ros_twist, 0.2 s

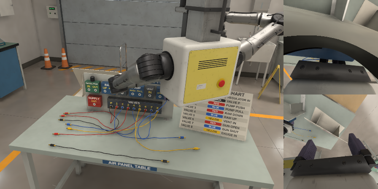R 324 -400 524, 0 0 -100, 0 -100 0, 94. L 332 -57 198, 9 -6 -99, -58 -82 0, 13. Base. Camera -764 652 828, 82 -39 -43, -42 -91 3

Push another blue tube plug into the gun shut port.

right_twist: {linear: {x: 0.000, y: 0.000, z: 0.000}, angular: {x: 0.00, y: 0.00, z: 0.00}}
right_gripper: {position: 0.094}
left_twist: {linear: {x: 0.000, y: 0.000, z: 0.000}, angular: {x: 0.00, y: 0.00, z: 0.00}}
left_gripper: {position: 0.000}
cmd_vel: {linear: {x: 0.000, y: 0.000}, angular: {z: 0.00}}
